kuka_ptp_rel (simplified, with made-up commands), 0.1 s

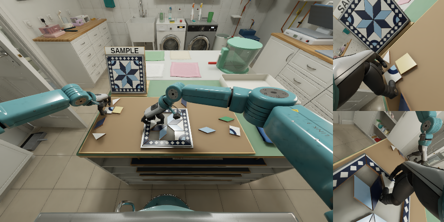R joints 84 12 -95 77 99 -48 -32, 474 64 36, -2 -1 -100, 1 100 -1, 17, tips 18 26 106, 18 69 107, 6 45 63. L joints 79 58 -90 89 54 -46 45, 584 342 28, -1 0 -100, -100 2 1, 29, tips 15 -16 107, 16 -77 107, 7 -44 74. Torso joints 308. Base. Head 0 49. Camera 146 0 511, 66 0 -75, 0 -100 0

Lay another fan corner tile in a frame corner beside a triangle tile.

R: PTP_REL {A1 -0.23, A2 -0.03, A3 -0.01, A4 -0.20, A5 -0.04, A6 0.08, A7 -0.22}
R: GRIP(1.3)
L: PTP_REL {A1 -0.21, A2 -0.17, A3 -0.03, A4 -0.26, A5 -0.16, A6 0.21, A7 0.06}
L: GRIP(30.2)
